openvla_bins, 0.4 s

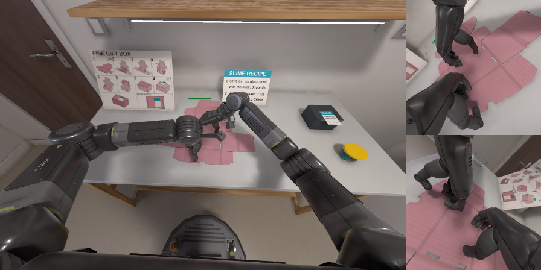R 26 -11 666, 0 61 79, -99 -14 11, 53, tips 15 13 125, 21 82 125, 5 81 126, -13 83 122, -28 84 109. L -26 86 593, -3 82 58, -8 57 -82, 26, tips 16 -18 107, 17 -75 108, 6 -44 74, -10 -40 66, -21 -39 60. Base. Head 2 47. Camera 1335, 0 -62 -79

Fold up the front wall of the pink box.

130 136 134 126 129 127 149 128 127 127 127 127 128 127 128 127 128 128 128 128 128 128 127 122 125 92 127 131 70 128 128 128 128 128 128 128 128 128 128 128 128 128 128 128 128 128 128 128 128
